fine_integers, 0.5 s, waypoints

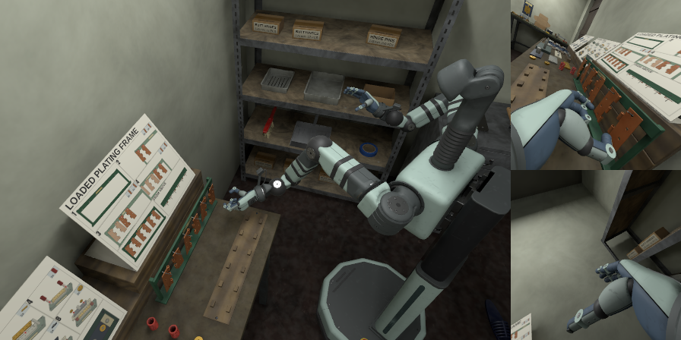R 480 -177 335, 38 91 17, 83 -41 37, 81, tips 13 -10 103, 18 89 104, 3 90 105, -11 90 102. L 584 418 114, 87 45 -18, 47 -88 6, 32, tips 13 -8 92, 13 -70 92, 5 -36 63, -8 -34 55. Base. Camera -71 869 1103, 50 -47 -73, -68 -73 -1
47974,-17724,33470,-12126,-12032,-18788,8060,1251,-1033,10330,1776,8898,10428,330,8962,10528,-1056,8989,10218,58402,41813,11412,-21483,-5884,-18166,3226,1283,-822,9168,1292,-6980,9236,525,-3635,6267,-832,-3397,5528,0,0,0

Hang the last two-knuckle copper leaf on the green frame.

47912,-17767,33482,-12130,-12051,-18791,8060,1251,-1032,10330,1776,8896,10428,329,8961,10529,-1056,8988,10219,48366,38891,16449,-24451,-7344,-13482,3248,1292,-797,9190,1336,-6974,9237,527,-3639,6190,-832,-3382,5489,0,22,4
